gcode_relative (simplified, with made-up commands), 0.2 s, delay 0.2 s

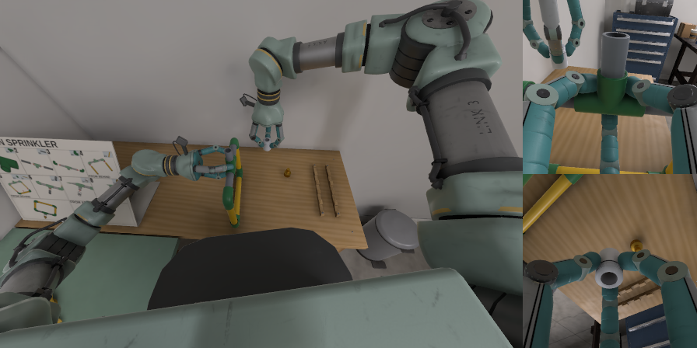R 531 -80 203, 0 0 -100, 28 -96 0, 21, tips 0 -19 146, 15 9 146, -17 10 146. L 448 45 202, -7 -100 -4, -83 4 56, 29, tips 0 23 146, 20 -8 146, -20 -12 146. Base. Head -7 53. Camera 100 -8 603, 60 -7 -80, -12 -99 0

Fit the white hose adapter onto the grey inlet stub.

T1 G91 G1 X-19.9 Y29.5 Z28.2 A-0.1 B-0.2 C-3.3 S6.1
T2 G91 G1 X0.0 Y0.0 Z0.0 A0.0 B0.0 C0.0 S14.5
T2 M100 (thumb) -1.0 0.0 1.0
T2 M100 (middle) 0.0 0.6 -1.5
